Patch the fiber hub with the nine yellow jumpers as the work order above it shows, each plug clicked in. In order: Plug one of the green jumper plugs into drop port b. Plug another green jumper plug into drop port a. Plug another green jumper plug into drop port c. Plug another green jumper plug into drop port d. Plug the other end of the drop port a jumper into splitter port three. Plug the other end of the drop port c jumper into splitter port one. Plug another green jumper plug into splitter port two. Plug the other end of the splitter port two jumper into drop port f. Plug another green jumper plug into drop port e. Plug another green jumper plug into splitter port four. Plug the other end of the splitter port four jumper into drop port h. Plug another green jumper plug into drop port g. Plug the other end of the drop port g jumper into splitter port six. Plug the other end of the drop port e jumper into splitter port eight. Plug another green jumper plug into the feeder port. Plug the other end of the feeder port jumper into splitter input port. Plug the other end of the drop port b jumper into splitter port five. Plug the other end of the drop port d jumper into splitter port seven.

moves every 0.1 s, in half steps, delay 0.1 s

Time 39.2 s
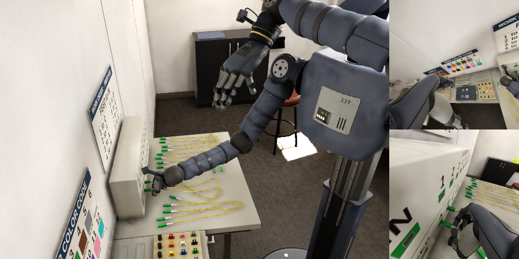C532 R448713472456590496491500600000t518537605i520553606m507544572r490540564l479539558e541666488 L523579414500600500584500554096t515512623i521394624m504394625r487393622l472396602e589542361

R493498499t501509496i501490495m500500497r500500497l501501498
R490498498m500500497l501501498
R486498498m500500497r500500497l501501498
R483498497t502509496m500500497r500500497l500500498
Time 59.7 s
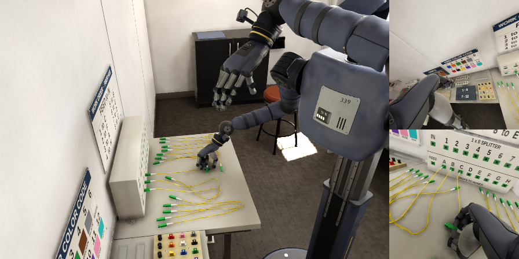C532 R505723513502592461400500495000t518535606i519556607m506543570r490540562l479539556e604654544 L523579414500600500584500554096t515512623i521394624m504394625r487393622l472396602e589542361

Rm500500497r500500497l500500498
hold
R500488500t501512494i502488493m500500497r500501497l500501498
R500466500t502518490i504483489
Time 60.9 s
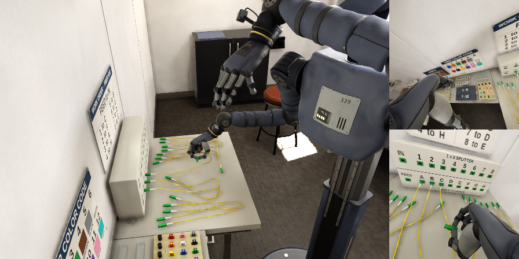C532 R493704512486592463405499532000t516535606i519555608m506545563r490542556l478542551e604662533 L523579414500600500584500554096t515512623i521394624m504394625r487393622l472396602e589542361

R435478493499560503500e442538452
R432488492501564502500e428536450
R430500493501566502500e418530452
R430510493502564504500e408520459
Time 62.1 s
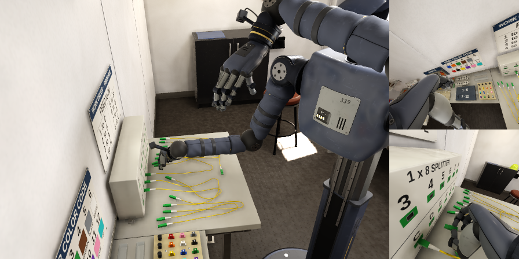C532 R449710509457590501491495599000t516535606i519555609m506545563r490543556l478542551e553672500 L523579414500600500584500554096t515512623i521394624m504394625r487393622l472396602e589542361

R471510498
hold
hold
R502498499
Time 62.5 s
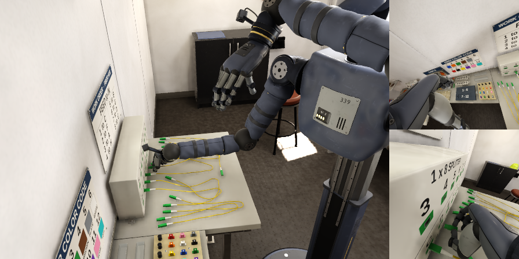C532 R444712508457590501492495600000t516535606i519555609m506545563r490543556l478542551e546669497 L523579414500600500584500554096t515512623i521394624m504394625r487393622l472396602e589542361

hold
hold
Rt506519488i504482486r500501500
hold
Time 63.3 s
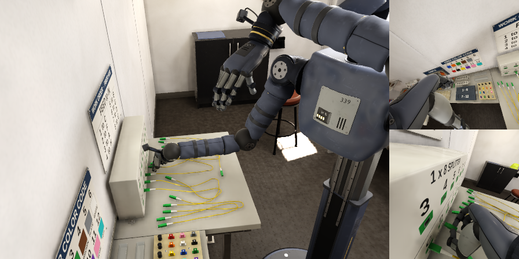C532 R444711508457590501492495600000t519535606i519555608m506545563r490543556l478542551e547669497 L523579414500600500584500554096t515512623i521394624m504394625r487393622l472396602e589542361

R498502501500506500500
R498502501500506500500
R497500499500506500500
R497500499500506500500
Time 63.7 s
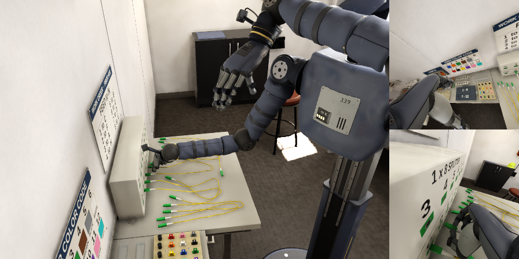C532 R444712509457590502495495600000t519535606i519555608m506545562r490543556l478542551e546669496 L523579414500600500584500554096t515512623i521394624m504394625r487393622l472396602e589542361

R498500501500506500500t502520489i504482487
hold
R500500500
hold
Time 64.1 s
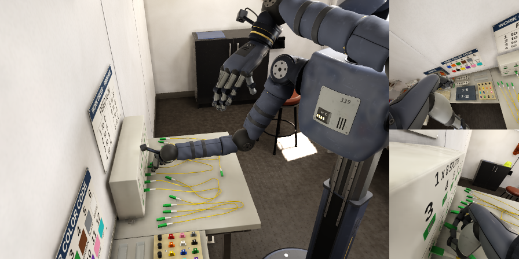C532 R443712509457590504498495600000t519535607i519555608m506545563r490543556l478542551e544668495 L523579414500600500584500554096t515512623i521394624m504394625r487393622l472396602e589542361

hold
R501500497500488500500
R500500496500480500500
R499498498500486500500
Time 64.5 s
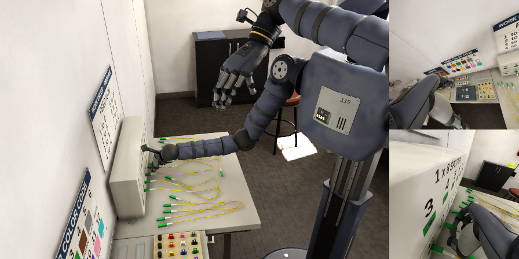C532 R443712508458591501493495600000t519535607i519555609m506545563r490543556l478542551e545669496 L523579414500600500584500554096t515512623i521394624m504394625r487393622l472396602e589542361

R496498500500494500500
hold
R495500498
R493500499
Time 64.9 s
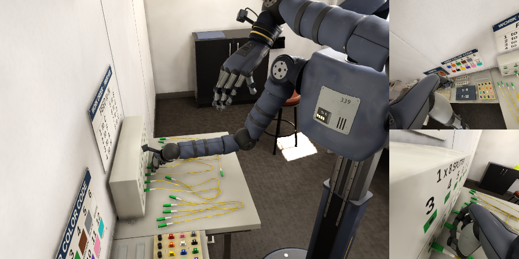C532 R443712508458591499488495599000t519535607i519555609m506545563r490543556l478542551e546669498 L523579414500600500584500554096t515512623i521394624m504394625r487393622l472396602e589542361

R494498501
R494500501
R494500501
R491498500
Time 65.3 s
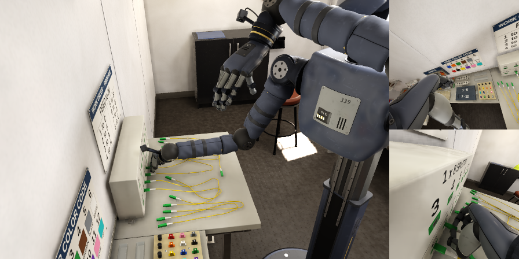C532 R441712508458591499488495599000t519536607i519555609m506545563r490543556l478542551e545668497 L523579414500600500584500554096t515512623i521394624m504394625r487393622l472396602e589542361

R488498499
hold
hold
hold
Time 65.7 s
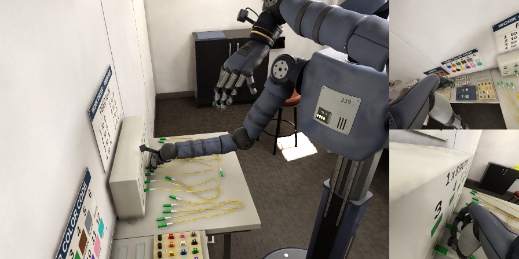C532 R440712508458591499488495599000t518536607i519555609m506545563r490543556l478542551e544668497 L523579414500600500584500554096t515512623i521394624m504394625r487393622l472396602e589542361

R495498498
hold
hold
hold
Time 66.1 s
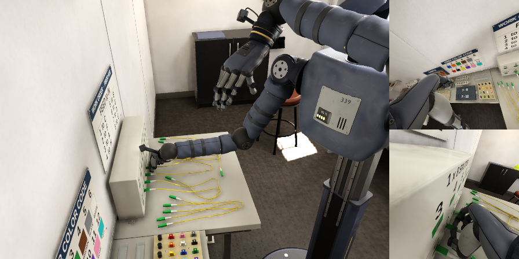C532 R440712508458591499488495599000t518535607i519555609m506545563r490543556l478542551e543668497 L523579415500600500584500554096t515512623i521394624m504394625r487393622l472396602e589542361

R492498497t502517489i504483487
R489496496t502516491i504484489
R488498497t502515491i503485489
Rt502511494i503489493
R495500498t501504498i501496498
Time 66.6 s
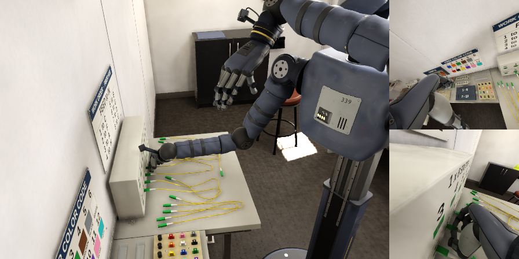C532 R440712508458591499488495599000t517535607i519556609m506545563r490543556l478542551e543667497 L524579415500600500584500554096t515512623i521394624m504394625r487393622l472396602e589542361

R502502499t501499500i500501500
Rt501498500i500502500
R504502500t501496501i500503500
R509502500498502501500t500496500i499503500
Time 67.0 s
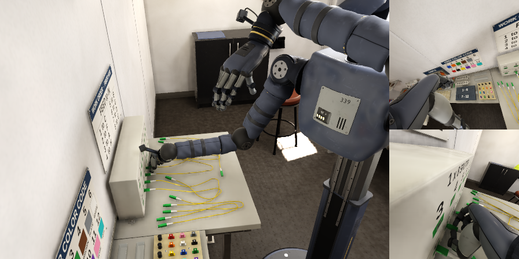C532 R440712508457590499488495599002t517534607i518557609m506545563r490543556l478542551e544668497 L523579414500600500584500554096t515512623i521394624m504394625r487393622l472396602e589542361

R516506501495504503500t500498500
R519506502494504501500t500500499i500503499m500499504r500498503l501498502
R519506502494502501500i500502499m500498507r500499503l500499503
R512504501t500501500m500499508r500498506l501498506
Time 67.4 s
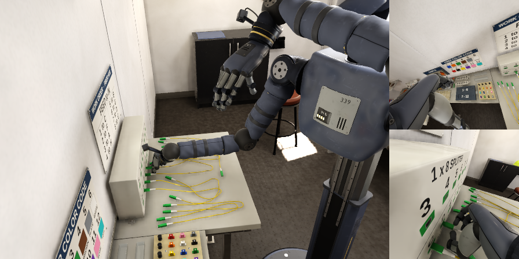C532 R443713508457590497490499600006t518532607i518561608m506544564r490542557l478541552e546669497 L523579414500600500584500554096t515512623i521394624m504394625r487393622l472396602e589542361

Rt500501500m500499507r500500504l500499504
R502500499m500500505r500499503
Rt500504500i500496500r500499505l500499504
Rt500505500i501495500r500499504
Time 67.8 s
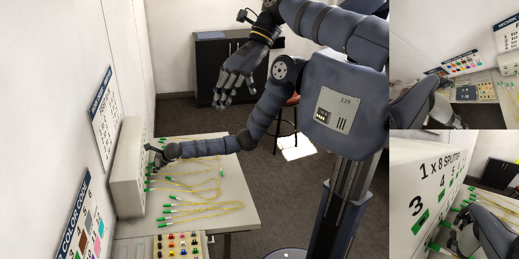C532 R444714508456590496491500600005t518533607i518562608m506543573r490541562l478540557e548670498 L523579414500600500584500554096t515512623i521394624m504394625r487393622l472396602e589542361

Ri501495500
Ri501495500m500500501
Ri500495500
Rt500497500i500499500
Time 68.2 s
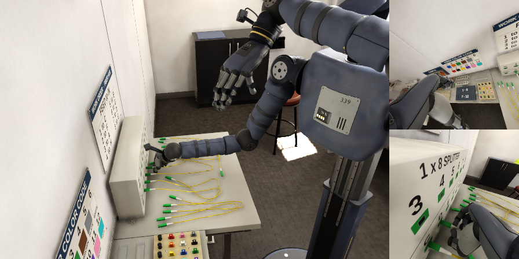C532 R444713508456590496491500600000t518537607i519556608m506543574r490540566l478539560e548670498 L523579414500600500584500554096t515512623i521394624m504394625r487393622l472396602e589542361

Rt500501497i500497497m500500499r500500499l501500499
Rt501507495i501493495m500500497r500500497l501500497
Rt501510494i502490494
R497498499t501510495i502490495m500500497r500500497
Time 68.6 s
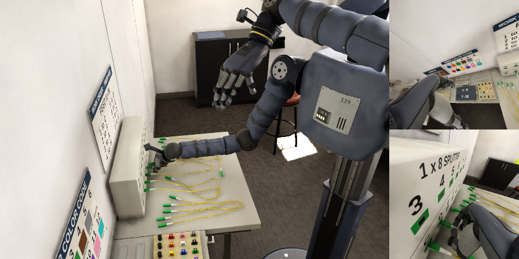C532 R444714508456590496491500600000t518537605i519553607m506543572r490540564l479539558e548670498 L523579414500600500584500554096t515512623i521394624m504394625r487393622l472396602e589542361

R493498499m500500497r500500497l501501497
R490498498m500500497
R485496496t502510496i502491495m500500497r500500497
R481496493m500500497r500500497l500500498
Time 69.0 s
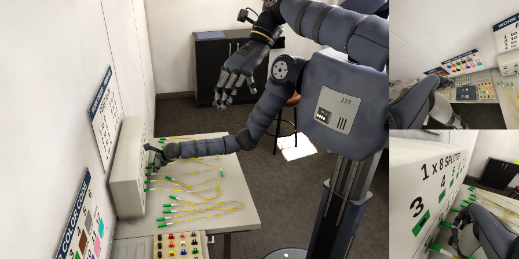C532 R444713508457590496491500600000t517538604i519553607m507543569r490540561l479540555e547670497 L523579415500600500584500554096t515512623i521394624m504394625r487393622l472396602e589542361

R479498492
R476498491i502490494m500500497r500501497l500500498
R474496492
R475496489
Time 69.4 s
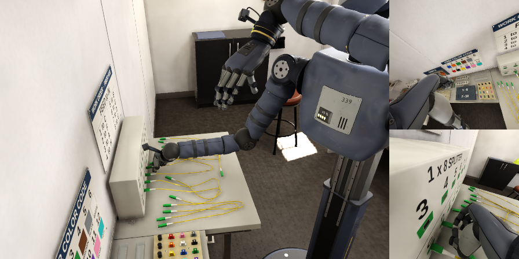C532 R443713508457590496491500600000t516539604i519553607m507543565r490541558l479540553e546669497 L524579415500600500584500554096t515512623i521394624m504394625r487393622l472396602e589542361

Rm500501498r500501499l500501499
hold
hold
Rm500501499r499501499l500501499
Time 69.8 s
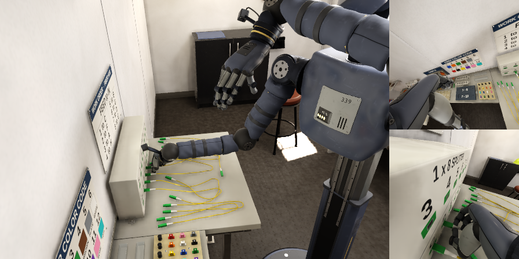C532 R442714508457590496491500600000t516539604i519553607m507544563r490542557l478541552e545669496 L524579415500600500584500554096t515512623i521394624m504394625r487393622l472396602e589542361

R487496495
R496498500
R501500502t502507496i501491495m500500501r500501500
R503500501500500500500t501501499i500499498m500499505r500500502l501498502
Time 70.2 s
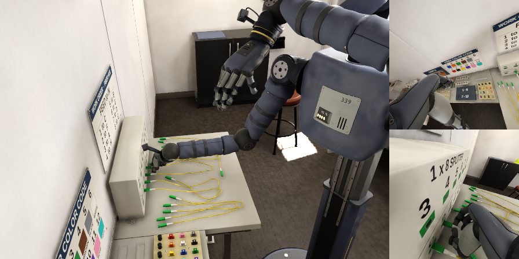C532 R442714508456590496491500600000t517539605i520553607m507545562r490542556l478542551e546669497 L523579414500600500584500554096t515512623i521394624m504394625r487393622l472396602e589542361

R502496499t500495501i498506500m500498510r500498505l501498505e500500509
R499492498t500492503i496512502m500500508r500498509l501498508e499498507
R507482501t500491503i497511501m499500508
R517470503t500495501i498506501m499500505 L500500500
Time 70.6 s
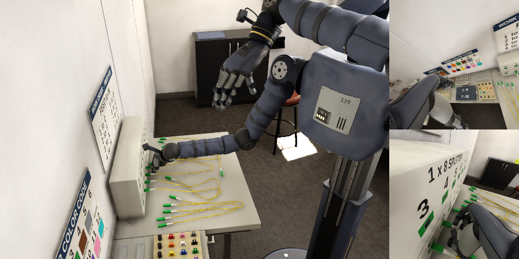C532 R443713508456590496491500600003t517533606i519560607m507544571r490541563l479539557e546669498 L523579414500600500584500554096t515512623i521394624m504394625r487393622l472396602e589542361

R530464504t500499500i499501500m500500503r500500502
R544466504
R557470500500502500500m500500499
R573472495500508500500e551514520
